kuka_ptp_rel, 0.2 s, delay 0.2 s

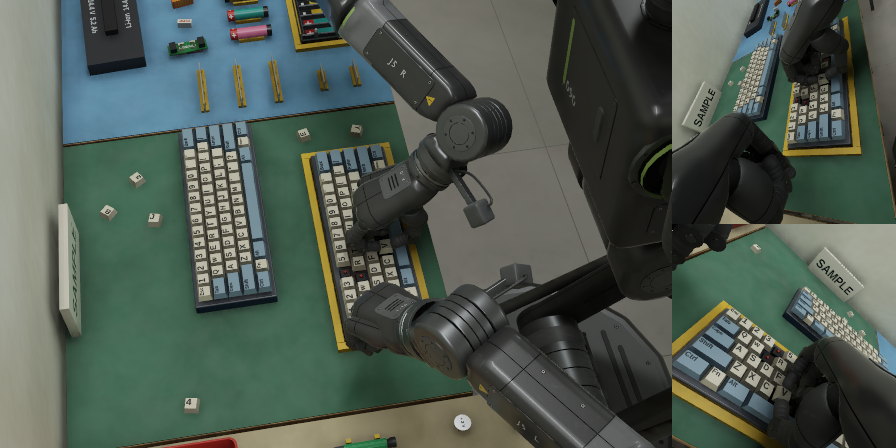R joints 94 9 -104 129 49 -98 120, 325 28 29, 0 0 -100, 100 2 0, 4, tips 18 32 106, 18 60 108, 6 43 72, -10 40 64, -22 39 58. L joints 86 76 -85 133 88 -52 -3, 349 195 75, 0 0 -100, -51 86 0, 0, tips 21 -44 80, 17 -48 125, 6 -44 74, -10 -40 66, -23 -39 60. Torso joints 261. Base. Camera 499 738 1115, -9 -57 -82, -99 17 -1

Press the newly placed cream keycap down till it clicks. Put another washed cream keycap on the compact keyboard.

R: PTP_REL {A1 -0.04, A2 0.02, A3 -0.06, A4 -0.08, A5 -0.08, A6 0.08, A7 -0.05}
R: GRIP(4.7)
R: SET_thumb({thumb_x 0.1, thumb_y -1.5, thumb_z 0.4})
R: SET_index({index_x -0.2, index_y 2.4, index_z 0.7})
